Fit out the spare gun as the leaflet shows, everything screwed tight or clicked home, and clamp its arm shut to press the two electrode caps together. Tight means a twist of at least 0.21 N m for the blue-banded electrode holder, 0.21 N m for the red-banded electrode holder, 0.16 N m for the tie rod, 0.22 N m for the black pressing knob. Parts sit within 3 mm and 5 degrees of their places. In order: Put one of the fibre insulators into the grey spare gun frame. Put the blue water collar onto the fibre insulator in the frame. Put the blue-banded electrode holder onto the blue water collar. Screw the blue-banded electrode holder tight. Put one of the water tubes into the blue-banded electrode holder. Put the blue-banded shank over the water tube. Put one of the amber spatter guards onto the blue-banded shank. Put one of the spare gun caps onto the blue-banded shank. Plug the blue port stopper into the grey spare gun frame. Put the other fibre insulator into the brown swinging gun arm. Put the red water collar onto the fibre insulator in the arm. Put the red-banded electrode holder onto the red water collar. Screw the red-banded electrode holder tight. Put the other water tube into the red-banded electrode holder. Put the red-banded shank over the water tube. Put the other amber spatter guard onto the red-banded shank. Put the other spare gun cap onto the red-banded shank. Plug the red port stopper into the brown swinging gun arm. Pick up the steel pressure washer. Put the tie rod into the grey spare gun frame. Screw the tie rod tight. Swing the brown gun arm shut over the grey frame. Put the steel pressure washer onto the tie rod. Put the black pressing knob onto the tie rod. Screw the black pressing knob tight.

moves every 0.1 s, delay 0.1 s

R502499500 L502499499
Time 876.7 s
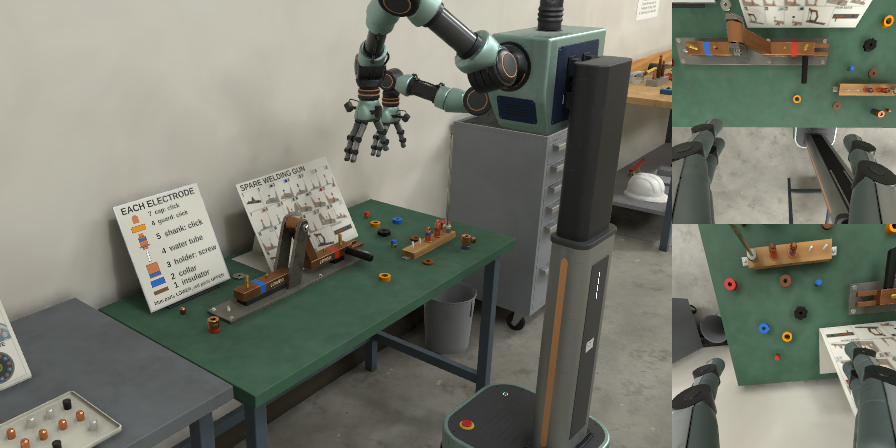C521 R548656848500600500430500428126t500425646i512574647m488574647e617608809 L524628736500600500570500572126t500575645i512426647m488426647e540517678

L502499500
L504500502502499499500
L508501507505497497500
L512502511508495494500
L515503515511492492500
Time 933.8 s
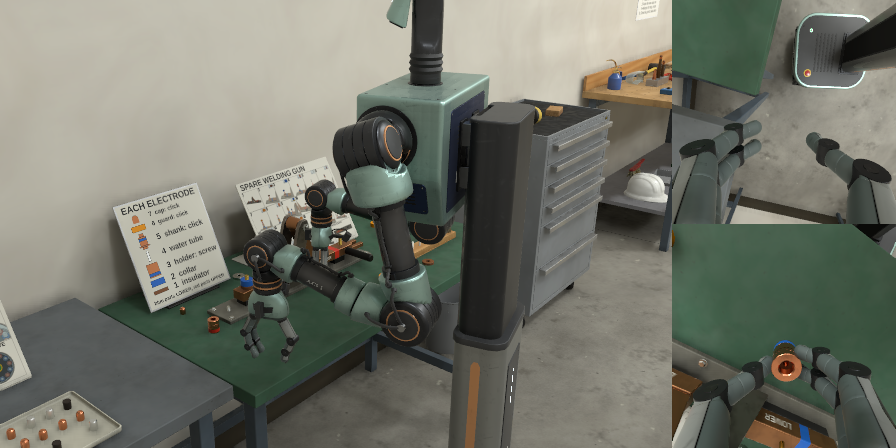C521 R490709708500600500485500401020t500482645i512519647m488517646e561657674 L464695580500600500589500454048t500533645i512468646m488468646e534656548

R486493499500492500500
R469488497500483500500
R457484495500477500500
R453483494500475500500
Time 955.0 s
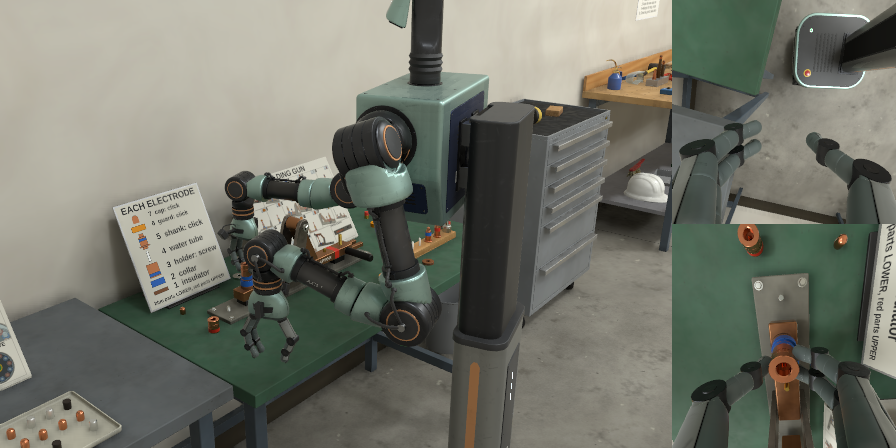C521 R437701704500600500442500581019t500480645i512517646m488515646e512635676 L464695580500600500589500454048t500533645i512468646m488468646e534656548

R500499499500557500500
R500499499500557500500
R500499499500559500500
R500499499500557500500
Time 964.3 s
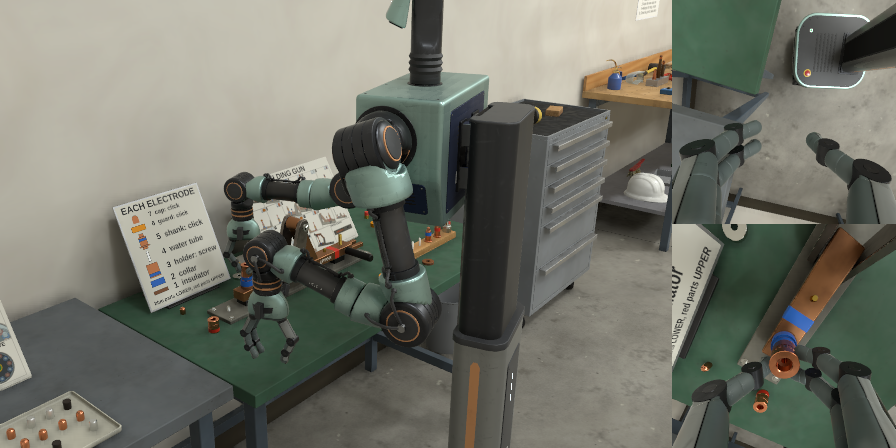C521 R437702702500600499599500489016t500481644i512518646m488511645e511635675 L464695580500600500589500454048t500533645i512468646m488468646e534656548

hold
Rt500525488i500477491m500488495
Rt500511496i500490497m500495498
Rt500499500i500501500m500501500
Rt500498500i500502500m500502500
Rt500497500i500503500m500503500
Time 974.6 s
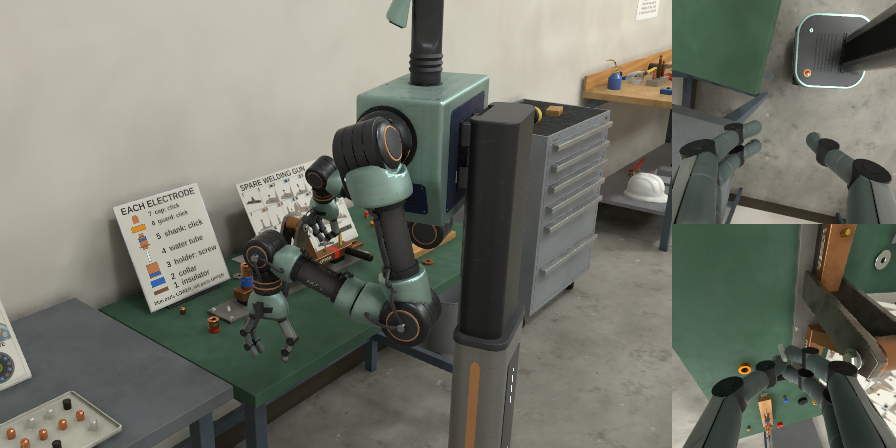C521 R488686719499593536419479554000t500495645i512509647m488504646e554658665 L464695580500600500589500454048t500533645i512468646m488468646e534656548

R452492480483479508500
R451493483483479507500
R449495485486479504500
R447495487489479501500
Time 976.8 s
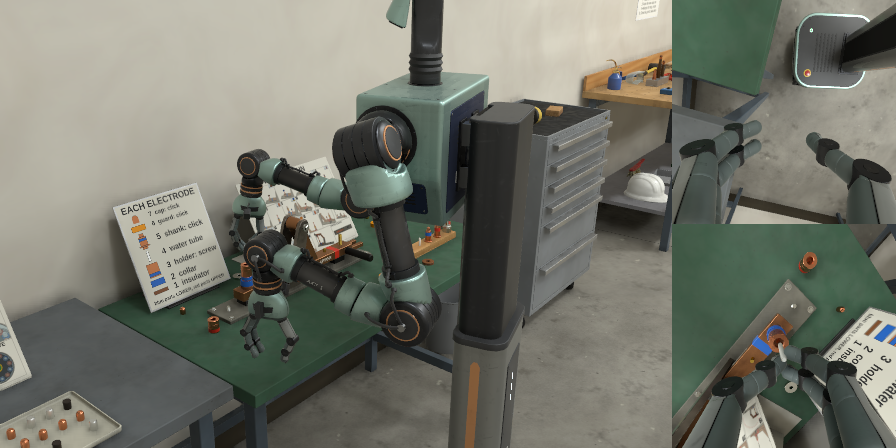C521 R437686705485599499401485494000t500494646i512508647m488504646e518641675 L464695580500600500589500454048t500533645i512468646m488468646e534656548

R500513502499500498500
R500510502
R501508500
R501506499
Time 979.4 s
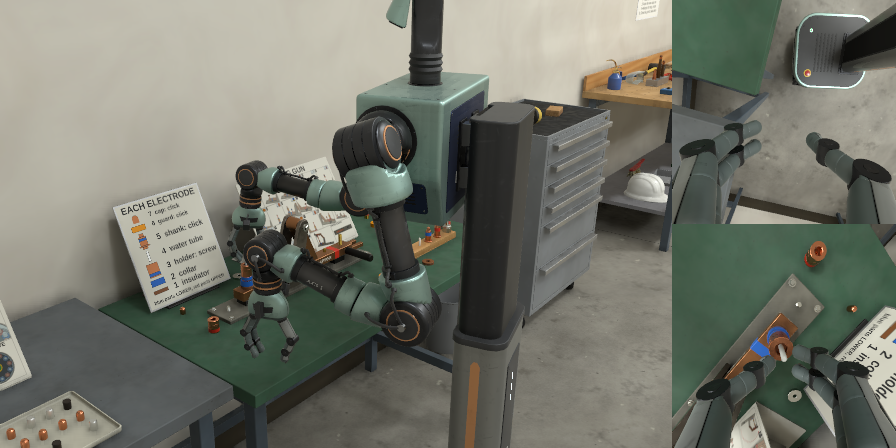C521 R437694706487599498401487494018t500482646i512517647m488517647e518640676 L464695580500600500589500454048t500533645i512468646m488468646e534656548

R501496499
R503484499
R509475498500500499500
R522480495
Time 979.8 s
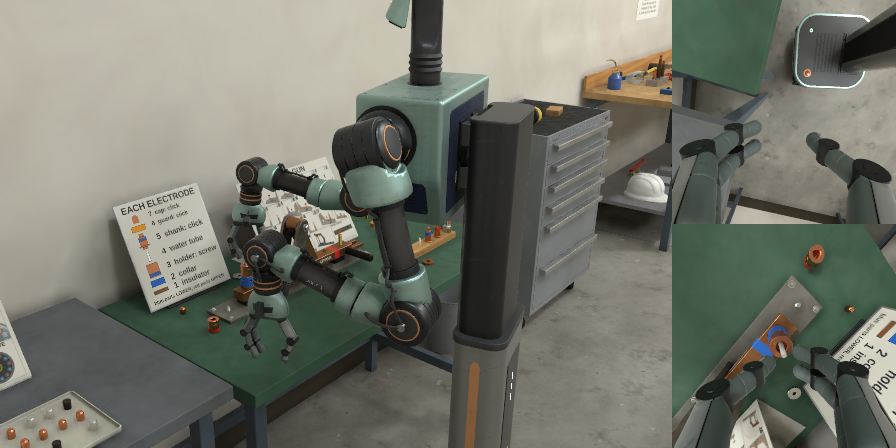C521 R438689706488599498401488494019t500482646i512518647m488517647e518641675 L464695580500600500589500454048t500533645i512468646m488468646e534656548

R535492491500500498500
R545506489501500497500
R549514489501500497500
R549519488500500497500
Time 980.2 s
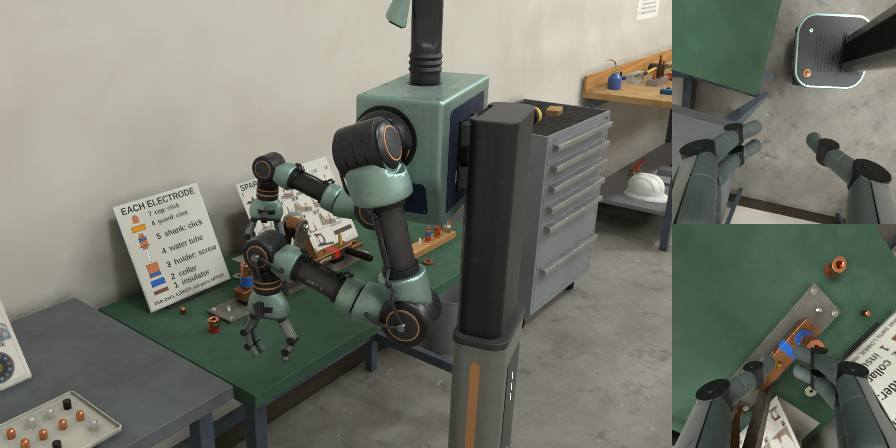C521 R455690702490600499401490494019t500482646i512518647m488517647e531650669 L464695580500600500589500454048t500533645i512468646m488468646e534656548

R550519488500500497500
R549515487
R550511486500500497500
R551506485
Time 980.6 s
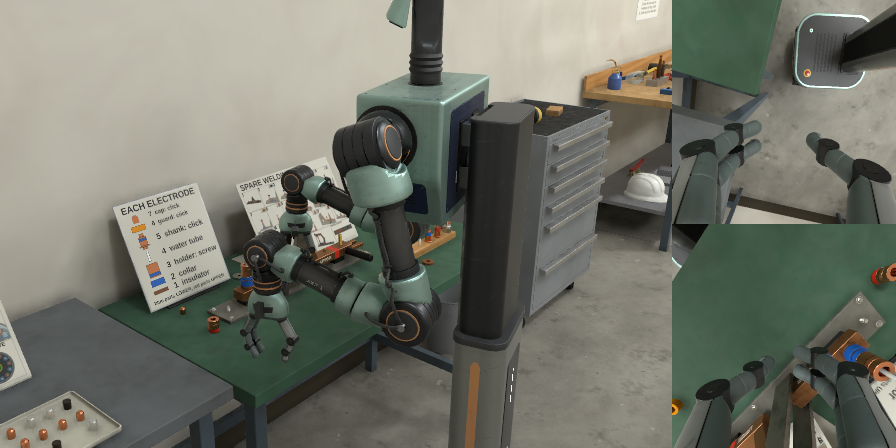C521 R476697696494600499400494494019t500482646i512518647m488517647e549657662 L464695580500600500589500454048t500533645i512468646m488468646e534656548

R551501484501500497500
R552498483501499497500
R552496482500500497500
R550496483500500497500
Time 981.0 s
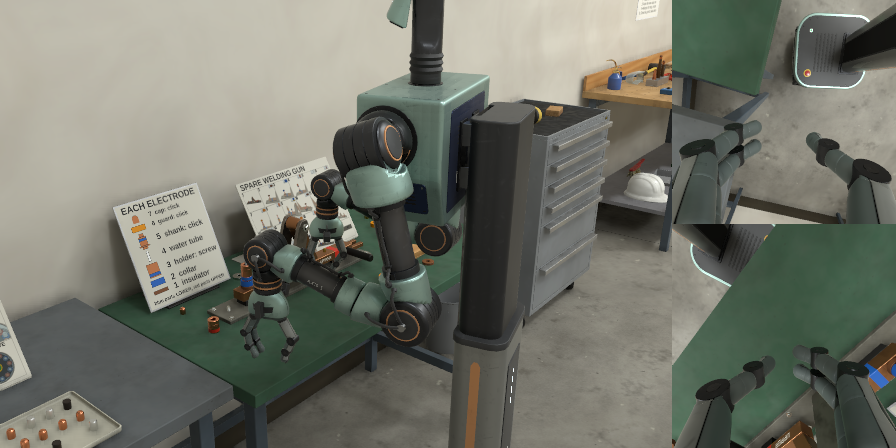C521 R498696689497600500400497494019t500482646i512518647m488517647e567658653 L464695580500600500589500454048t500533645i512468646m488468646e534656548

R549496484
R541496487500500498500
R528497490500500498500
R515498495
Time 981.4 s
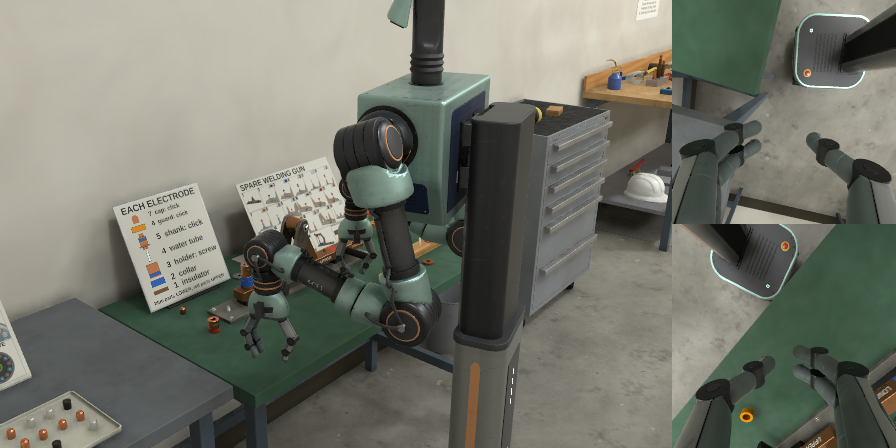C521 R515695683500600500400500494019t500482646i512518647m488517647e583656647 L465695580500600500589500454048t500533645i512468646m488468646e534656548

hold
R500500500
hold
hold
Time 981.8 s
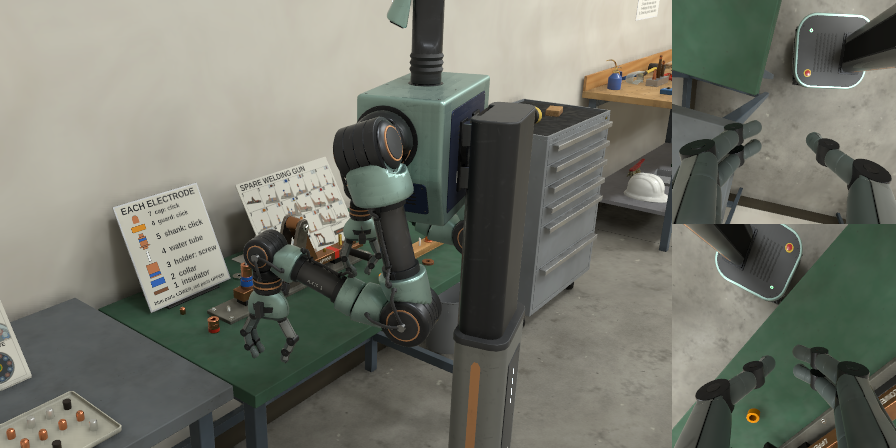C521 R516695683500600500400500494019t500482646i512518647m488517647e584656647 L464695580500600500589500454048t500533645i512468646m488468646e534656548

B501495495
B503488486
B505480477
B507472468
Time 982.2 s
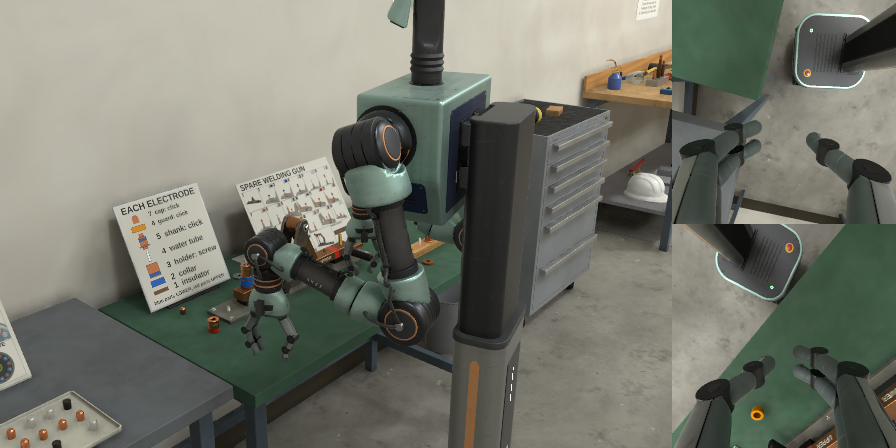C521 R520695688500600500400500498019t500482646i512518647m488517647e586656650 L465695587500600501587500451048t500533645i512468646m488468646e533656553

B509464459
B510456450
B511450443
B511444436
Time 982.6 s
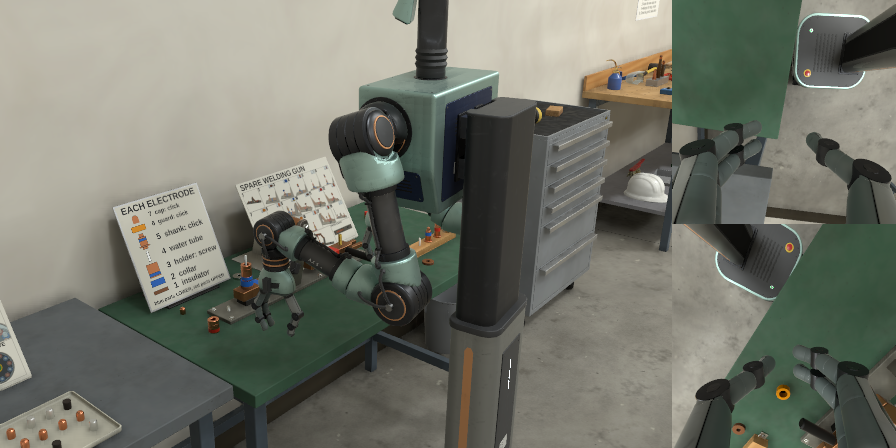C521 R537695710500600500401500511019t500482646i512518647m488517647e598656663 L468695618501600500580500439048t500533645i512468646m488468646e532656574

B512440431
B513435426
B513432422
B513430419
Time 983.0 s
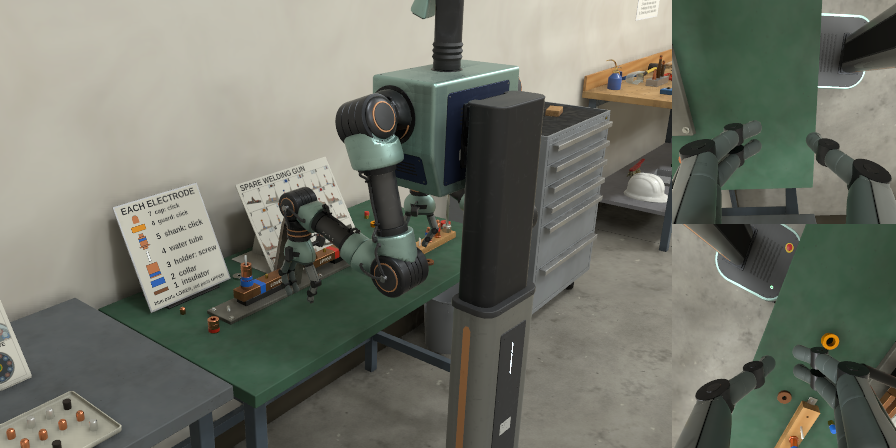C521 R569695738500600500405500532019t500482646i512518647m488517647e619656678 L483695662501600500565500424048t500533645i512468646m488468646e535656606

B513428417
B514428419
B514430420
B513430420
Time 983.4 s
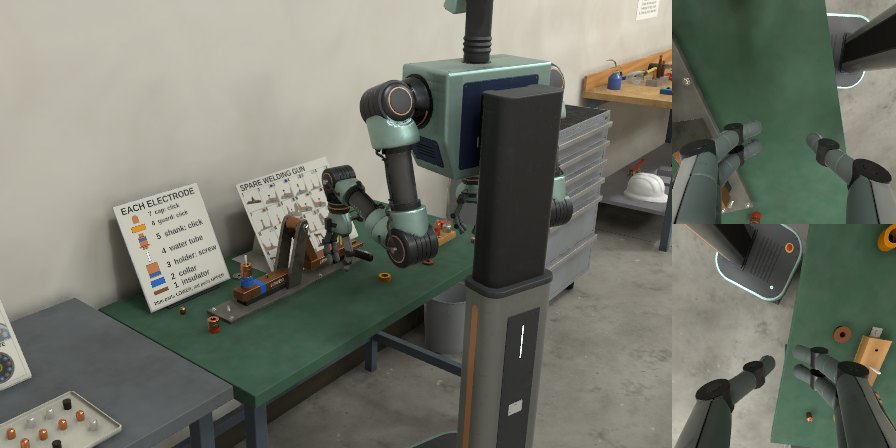C521 R613695760500600499416500554019t500482646i512518647m488517647e646656690 L510695707500600500545500411048t500533645i512468646m488468646e547656640

B512434423
B512436427
B512442433
B512446438
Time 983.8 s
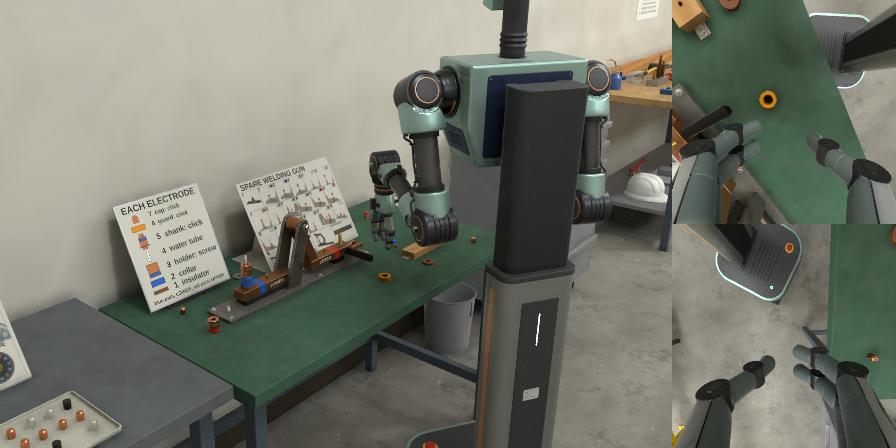C521 R655695770500600499430500571019t500482646i512518647m488517647e672656695 L543695741500600500524500403048t500533645i512468646m488468646e565656667

B510453446
B509460454
B508466460
B507474469
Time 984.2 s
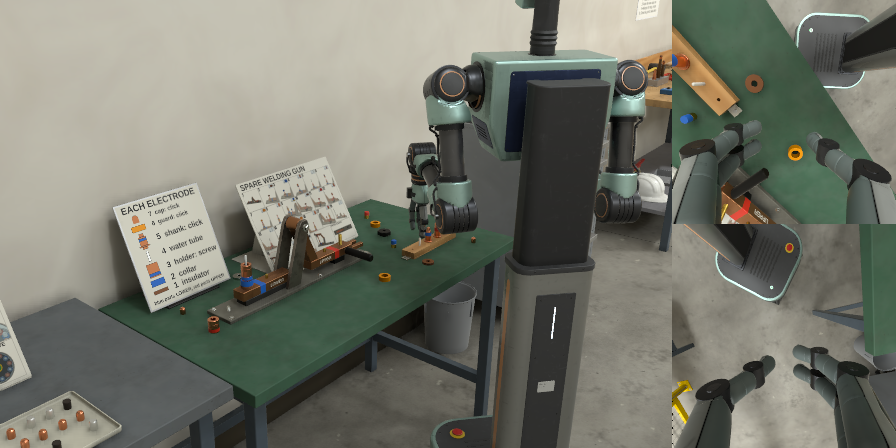C521 R683695772500600499440500580019t500482646i512518647m488517647e689656695 L569695759500600500510500401048t500533645i512468646m488468646e579656682

B504481479
B502490488
hold
hold
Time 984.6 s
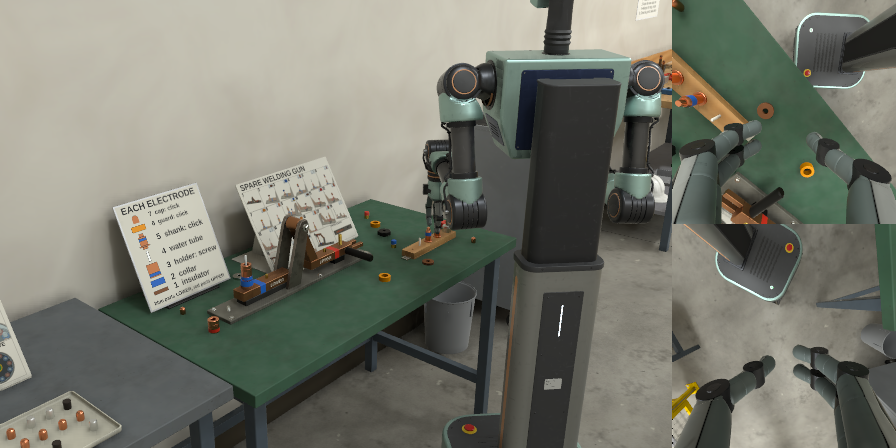C521 R692695771499600499444500583019t500482646i512518647m488517647e694656694 L577695763500600500506500400048t500533645i512468646m488468646e584656687

hold
hold
hold
hold
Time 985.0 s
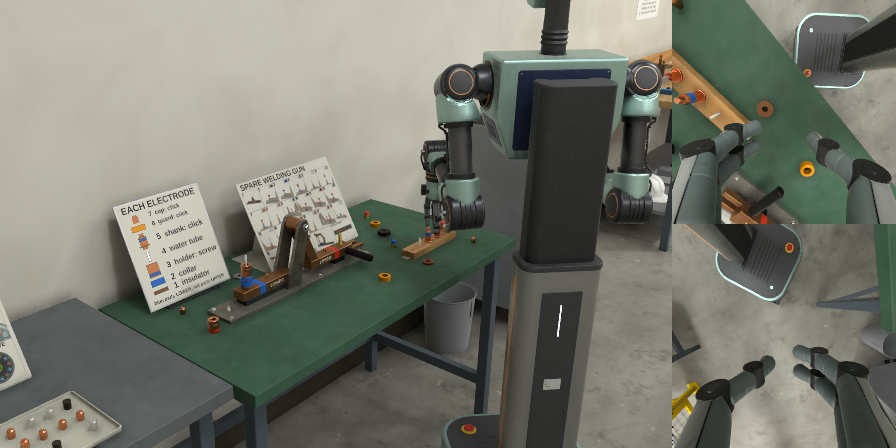C521 R691695771500600500444500583019t500482646i512518647m488517647e694656694 L576695763500600500506500400048t500533645i512468646m488468646e584656686

hold
hold
L501502514500497500500t500497500i500503500m500503500
L503506529500494500500t500495500i500505500m500505500
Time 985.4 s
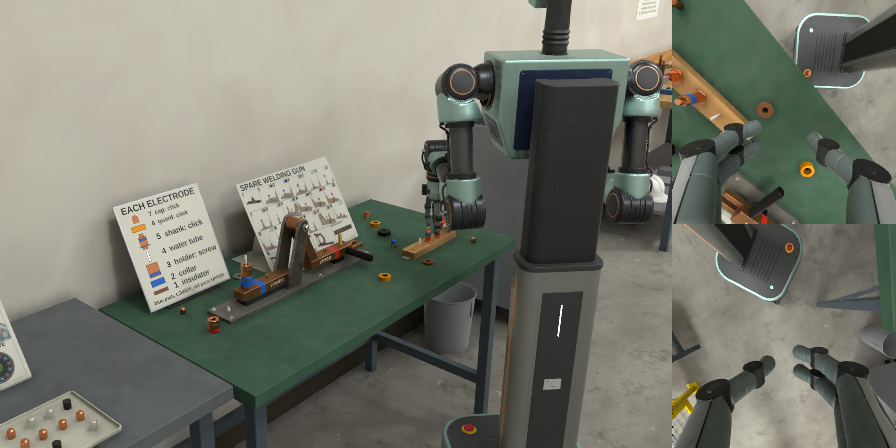C521 R691695771500600500444500583019t500482646i512518647m488517647e694656694 L576695765500600500508500400048t500533645i512468646m488468646e584656689

L506508541500492500500
L506509546500492500500t500496500i500505500m500505500
L506509546501492500500i500502500m500502500
L505508545501491500500t500493498i500505499m500505499
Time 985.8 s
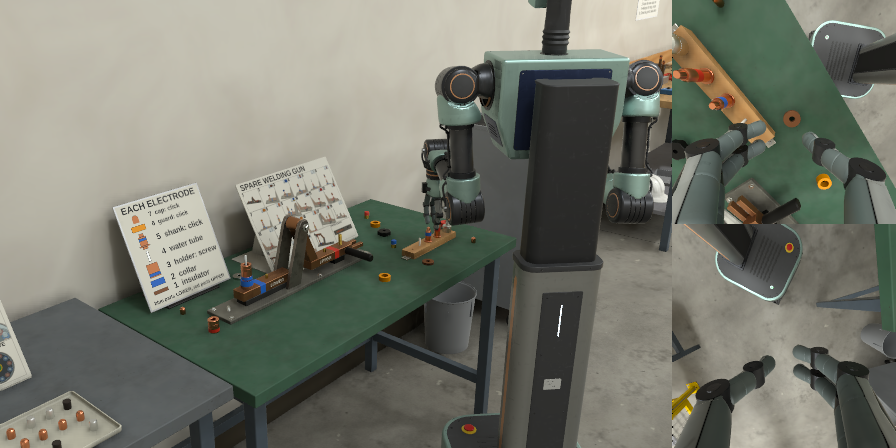C521 R691695771500600500444500583019t500482646i512518647m488517647e694656694 L579700784500600500519499402037t500528645i512474646m488473646e587658707

L505508545501491500500t500498500i500501500m500501500
L505509544501492500500t500493498i500505499m500505499
L504512532501494500500t500502501i500499501m500499501
L503512517500496500500
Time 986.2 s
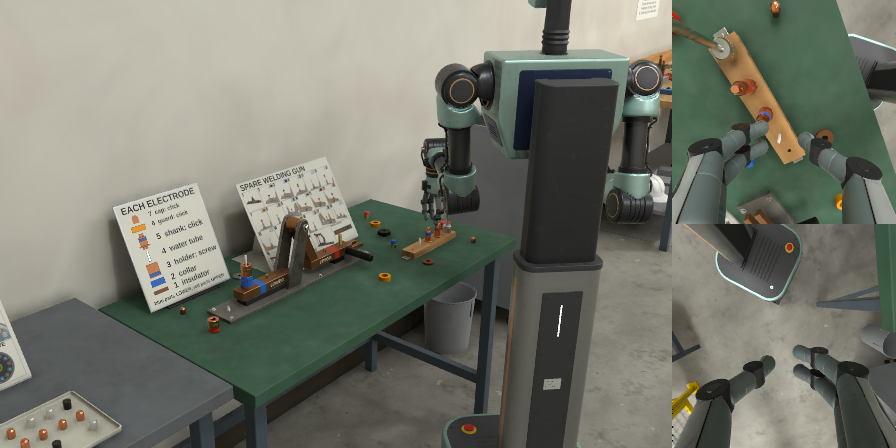C521 R691695771500600499444500583019t500482646i512518647m488517647e694656694 L581704801500600500530500405029t500522644i512477646m488476646e587657723

L502508506
Li500499500m500499500
Lt500501500
L500499499501500500500
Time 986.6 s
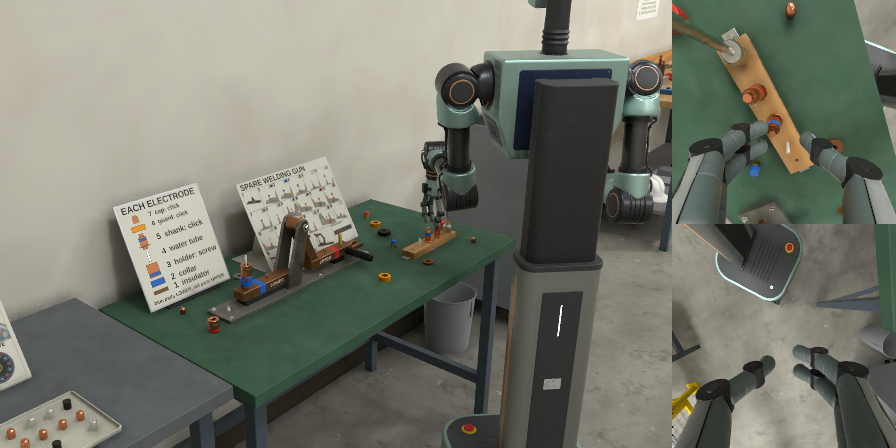C521 R691695771500600500444500583019t500482646i512518647m488517647e694656694 L581706803500600500532500405034t500526645i512475647m488474647e587656725

hold
L499500500
L494506503
L489512507
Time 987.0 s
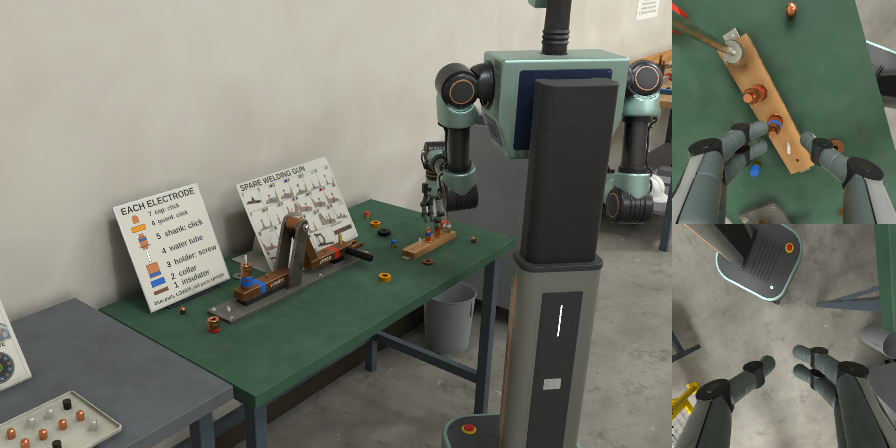C521 R691695771500600500444500583019t500482646i512518647m488517647e694656694 L580708804500600500532500405035t500526645i512475647m488474647e586656725

L491518506
L497521502
L500518499
L500512498
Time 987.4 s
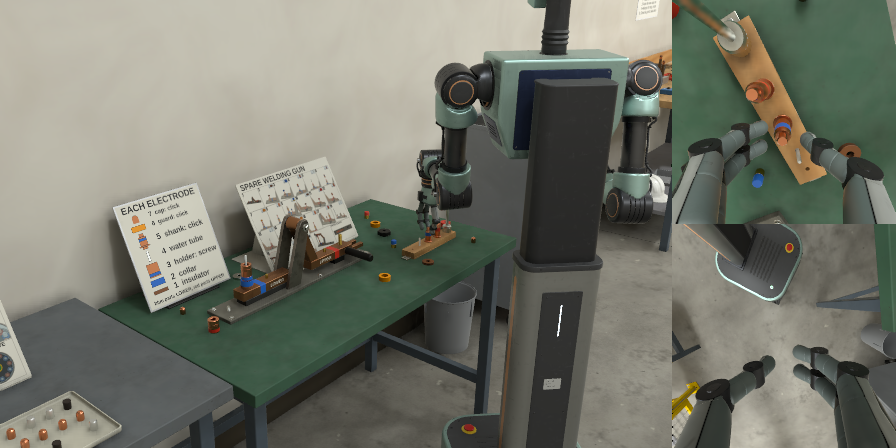C521 R691695771500600500444500583019t500482646i512518647m488517647e694656694 L578716806500600500532500405035t500526645i512475647m488474647e583656726

L500506498
hold
hold
hold
Lt500495500i500505500m500505500
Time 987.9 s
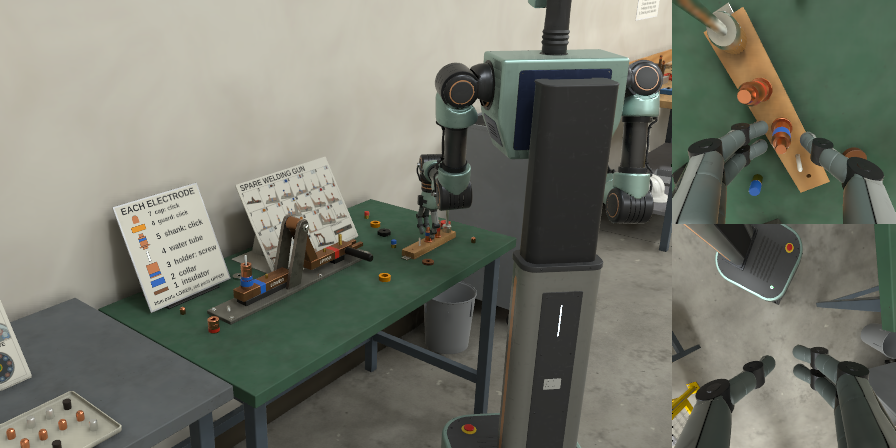C521 R691695771500600499444500583019t500482646i512518647m488517647e694656694 L578718805500600500532500405035t500526645i512475647m488474647e583656726

hold
Li500505500m500505500
Lt500495500i500505500m500505500
Lt500496500i500505500m500505500
Lt500496500i500505500m500505500
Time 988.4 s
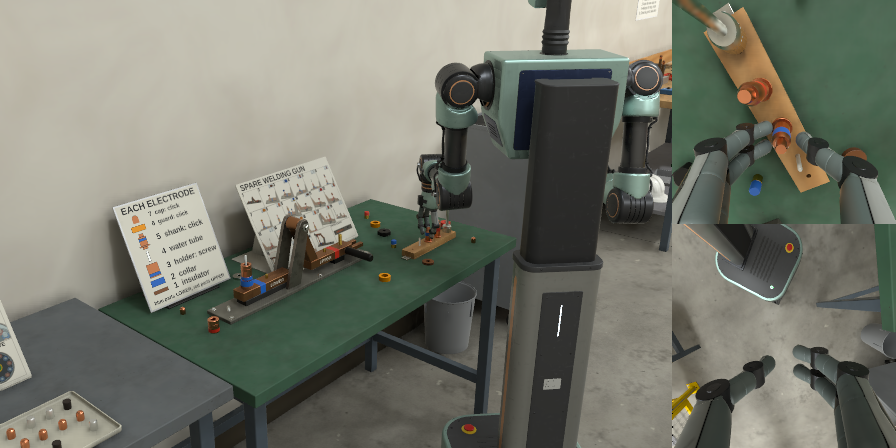C521 R691695771500600500444500583019t500482646i512518647m488517647e694656694 L578718805500600500532500405023t500520645i512481647m488480647e583656726

Lt500496500i500505500m500505500
Lt500496500i500505500m500505500
Lt500496500i500501500m500505500
Lt500498500i500499500m500505500
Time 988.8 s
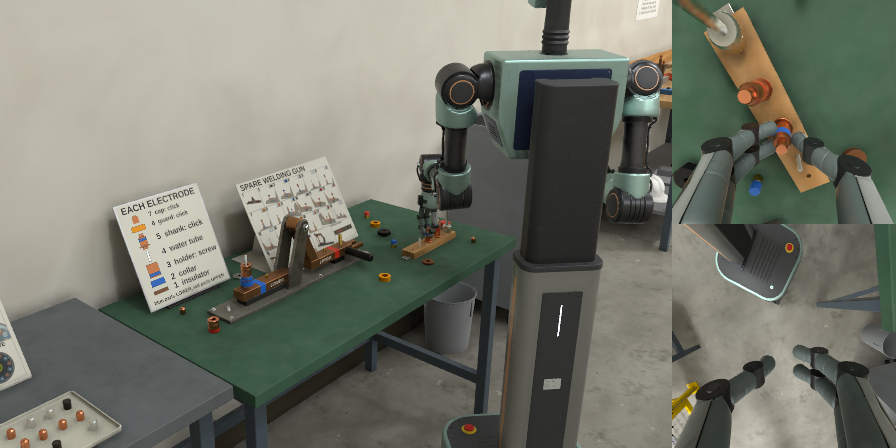C521 R691695771500600500444500583019t500482646i512518647m488517647e694656694 L578718805500600500532500405014t500516645i512485647m488486647e583656726

Lt500499500i500502500m500501500
Lt500496498i500506498m500503498
Lt500492497i500509497m500505497
Lm500506497
L499495499
L499487499
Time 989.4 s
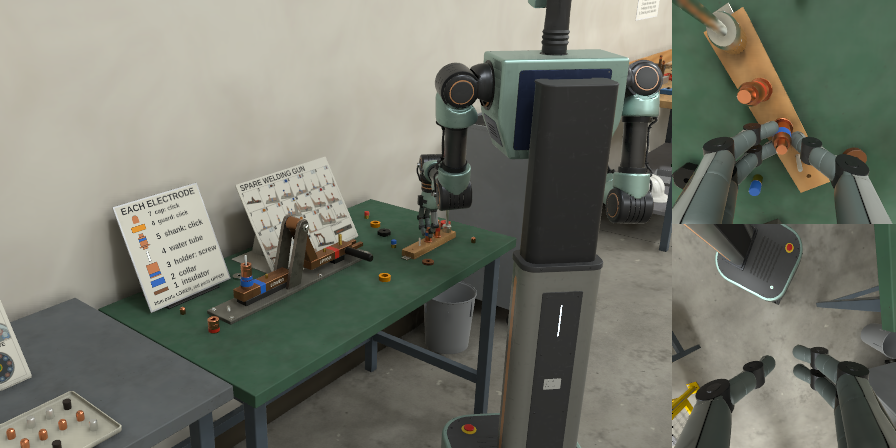C521 R691695771500600499444500583019t500482646i512518647m488517647e694656694 L578718805500600500532500405011t500515645i512486647m488488646e583656726

L495481498t500492497
L489478496
L478478492t500491496i500508497m500506498
L466477488t500490496i500509497m500507498
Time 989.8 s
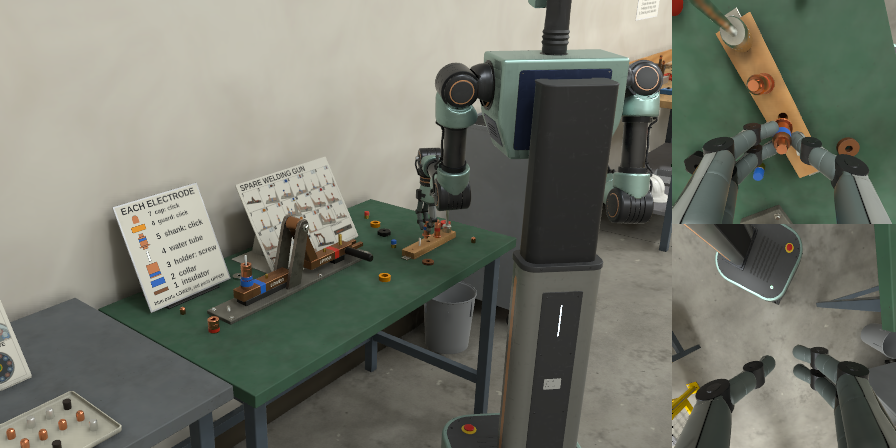C521 R691695771500600500444500583019t500482646i512518647m488517647e694656694 L575710805500600500532500405011t500514645i512486647m488488646e579657725

L456476484
L453477483
L453478483
L454477484
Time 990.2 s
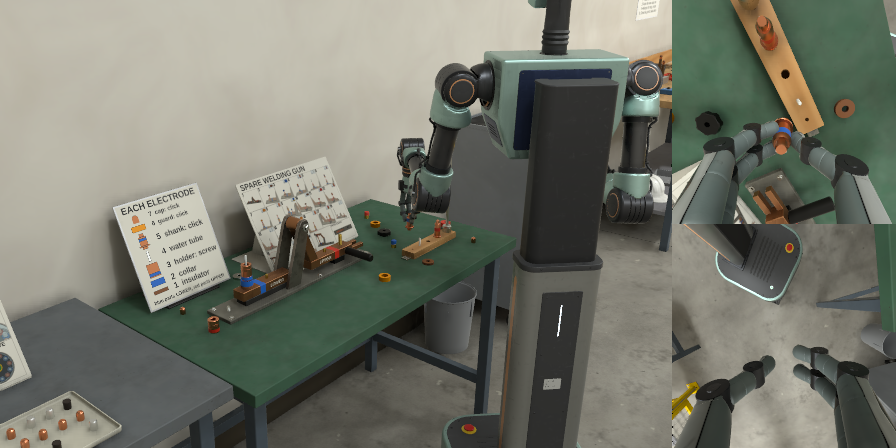C521 R691695771500600500444500583019t500482646i512518647m488517647e694656694 L556701798500600500532500405010t500514645i512486647m488488646e557655719

L456473484
L458468483
L466463482
L474457482
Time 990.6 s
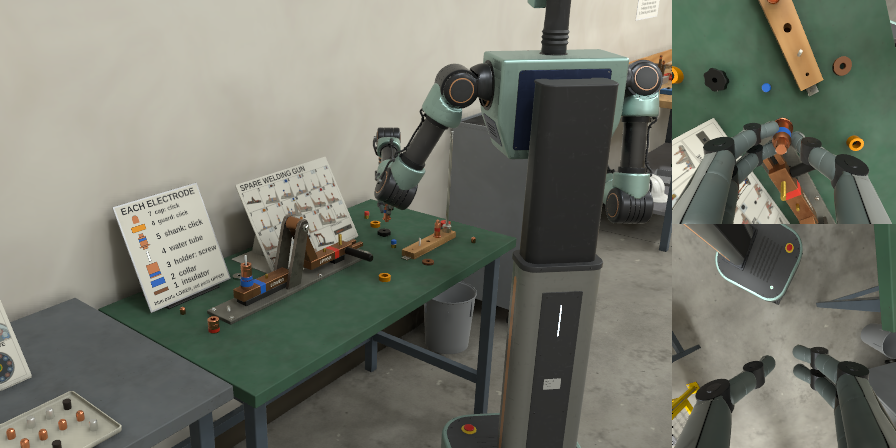C521 R691695771500600499444500583019t500482646i512518647m488517647e694656694 L538689792500600500532500405010t500514645i512486647m488488646e532644713

L481453483500499500500
L485452484
L488456485
L491465488
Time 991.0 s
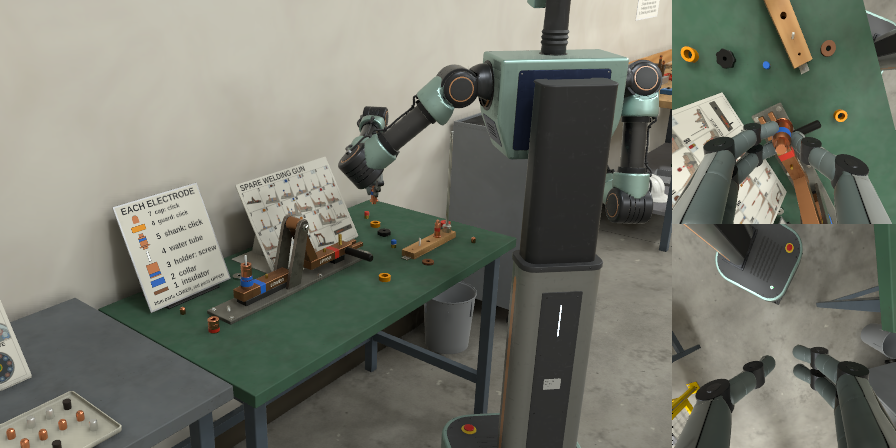C521 R691695771500600499444500583019t500482646i512518647m488517647e694656694 L530670785500600501533501405010t500514645i512486647m488488646e510621708

L494473491
L498486495
hold
hold
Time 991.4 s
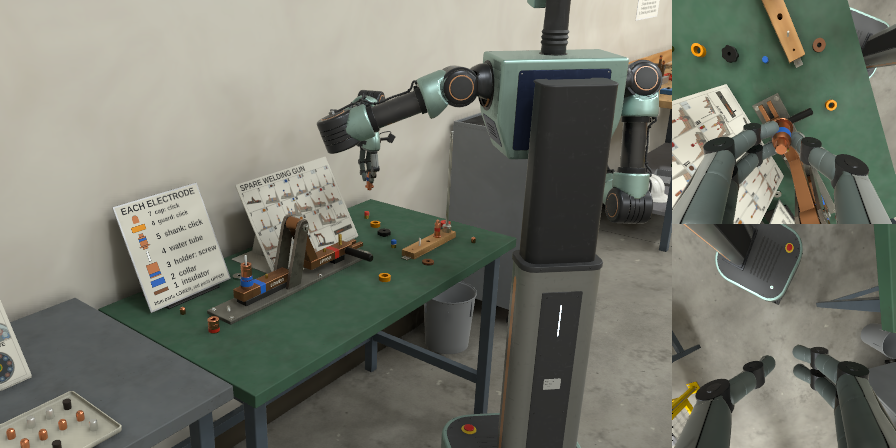C521 R691695771500600500444500583019t500482646i512518647m488517647e694656694 L527661782500600500533500405010t500514645i512486647m488488646e503606706

hold
hold
B500502502
B501510511
B502522525
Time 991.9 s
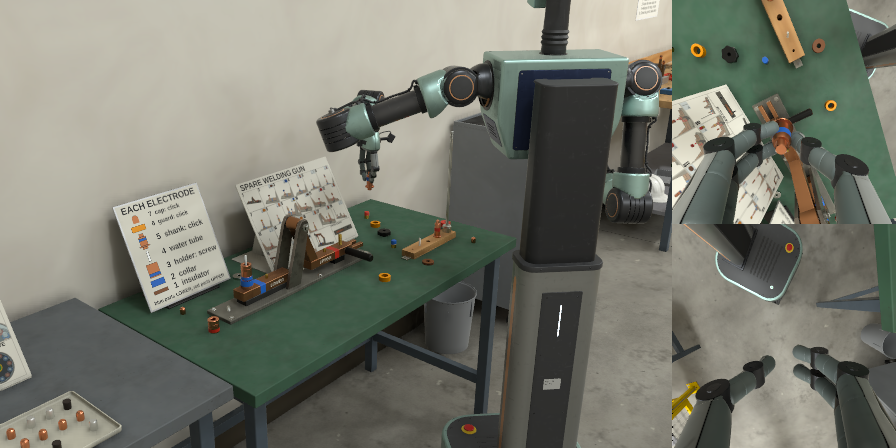C521 R690695771500600500443500582019t500482646i512518647m488517647e693656695 L527661781500600500533500406010t500514645i512486647m488488646e501606705

B503535541
B503546553
B503556564
B503561569
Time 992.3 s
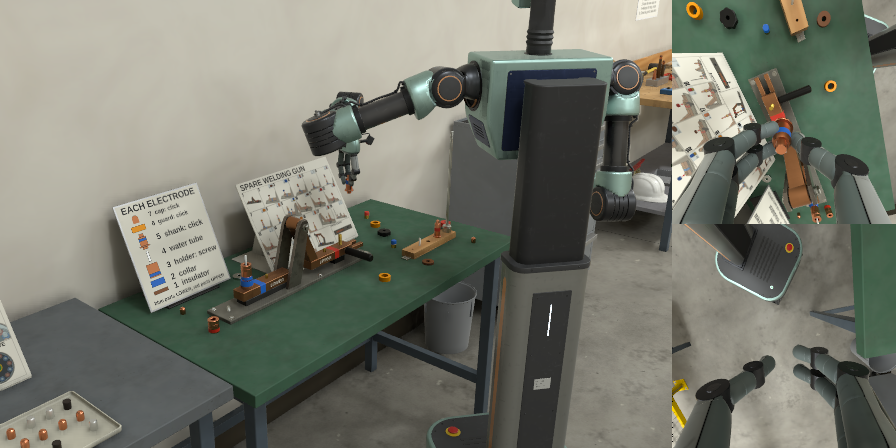C521 R664695777500600499433500575019t500482646i512518647m488517647e674656702 L501661766500600500545500411010t500514645i512486647m488488646e483606684

B503564575
B503564575
B503560571
L503497499 B503555564
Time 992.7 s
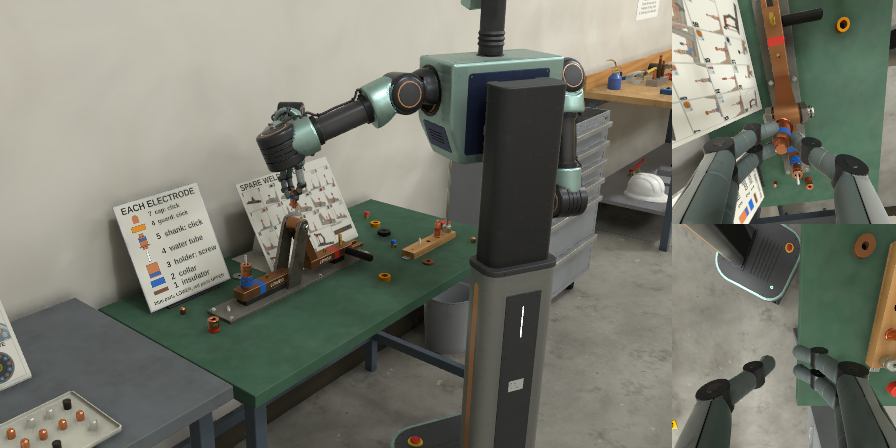C521 R618695779500600500419501559019t500482646i512518647m488517647e645656708 L461662733500600500563500422010t500514645i512486647m488488646e462605649

B502547555
B502537542
B502524528
B501510512
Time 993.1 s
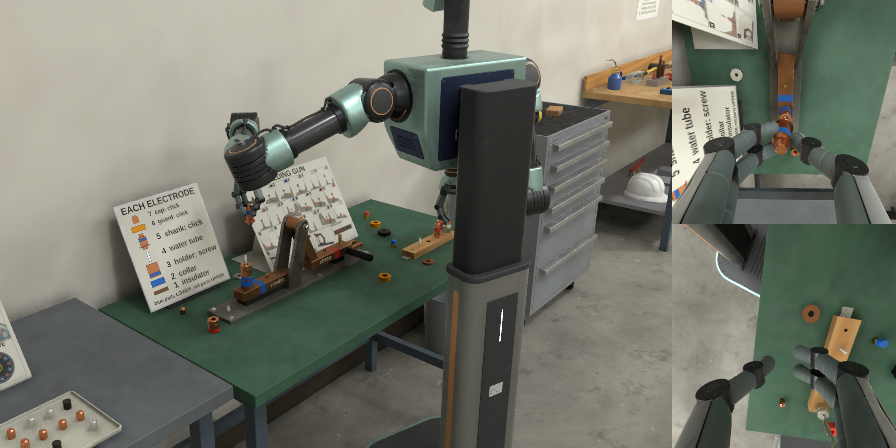C521 R587695773501600500411501546019t500482646i512518647m488517647e627656708 L438662705500600501574500433010t500514645i512486647m488488646e453606626

hold
hold
hold
hold
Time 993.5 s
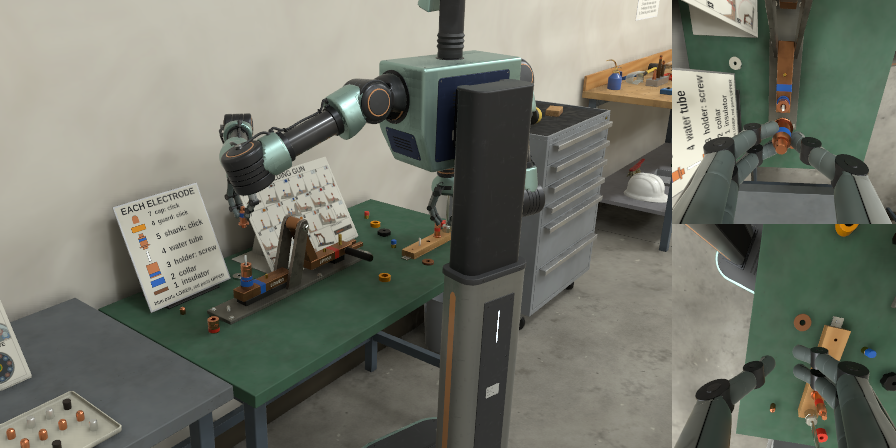C521 R586695774500600499411500545019t500482646i512518647m488517647e627656708 L439661704500600500575500433010t500514645i512486647m488488646e453606625

hold
hold
hold
hold
